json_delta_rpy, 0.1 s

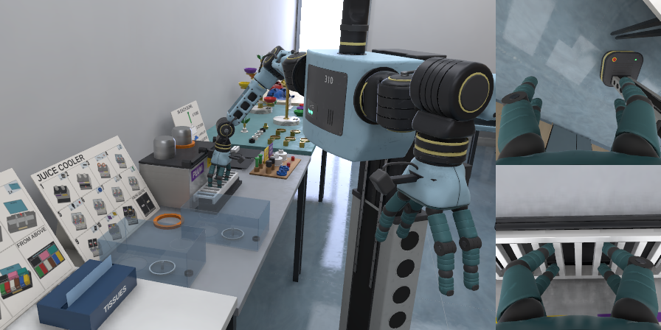R 229 -586 57, 11 -5 -99, 56 83 2, 59, tips 18 -38 131, 19 38 131, -19 38 131, -19 -38 131. L 235 527 378, 0 0 -100, 0 -100 0, 112, tips 19 66 131, 19 -66 131, -19 -66 131, -19 66 131. Base. Camera 619 937 677, -30 -90 -33, -95 31 2

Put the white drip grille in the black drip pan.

{"right": {"position": {"x": 0.2, "y": 0.3, "z": -1.9}, "grip": 0.40}}
